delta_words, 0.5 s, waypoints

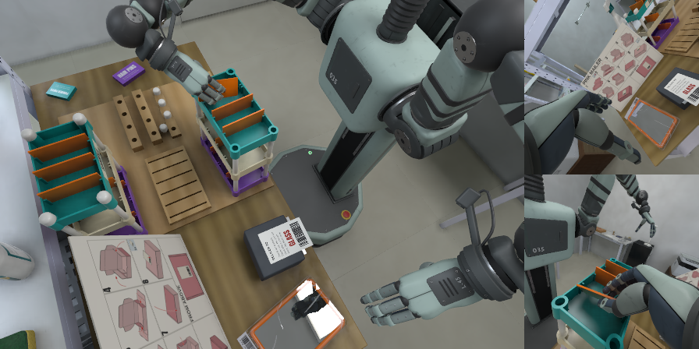R -58 507 457, 51 81 29, 61 -10 -78, 9, tips 13 28 105, 17 50 105, 3 50 106, -10 50 102. L 239 458 38, 0 100 0, 91 0 41, 81, tips 13 10 103, 18 -89 104, 3 -89 105, -11 -90 102. Base. Camera 1576, 7 90 44, 100 -8 0

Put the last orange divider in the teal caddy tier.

R right 5 up 7 away 3 tipnear 19 cw 2 tipleft 29 open 1t500500500i500500500m500500500r500500500 L tipaway 0
